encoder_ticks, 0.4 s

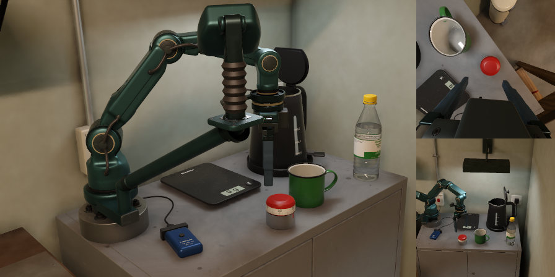R joints 34 32 75 0 73 10, 253 -218 1017, 0 1 -100, -70 -71 0, 80. Camera -466 -909 1426, 60 74 -32, 77 -64 -5
2435,2418,2898,2050,2881,2166,80

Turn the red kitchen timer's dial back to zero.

2464,2514,2821,2050,2858,2245,80
